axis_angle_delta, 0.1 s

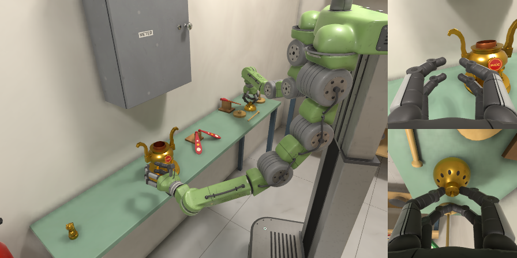R 300 -719 66, -10 -39 -91, 97 -24 0, 23, tips 18 -19 145, 18 20 146, -18 5 140, -18 -5 140. L 660 225 135, 83 -56 0, -55 -81 -19, 24, tips 19 20 146, 18 -20 147, -18 -20 146, -18 20 147. Base. Camera 269 969 788, 23 -84 -50, -97 -24 -4

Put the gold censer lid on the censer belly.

right position: 0.0 0.1 1.2; rotation: 0.72 -0.56 -0.42 0.1; gripper: 0.8; thumb: 0.0 2.7 -1.3; index: 0.0 -3.8 -2.0; middle: 0.0 -2.0 -1.2; ring: 0.0 2.0 -1.2
left position: 0.0 0.0 0.0; rotation: -1.00 -0.06 0.00 0.1; gripper: 2.4; index: 0.0 0.0 0.0; middle: 0.0 0.1 0.0; ring: 0.0 0.0 0.0
base: 0.0 0.0 0.0
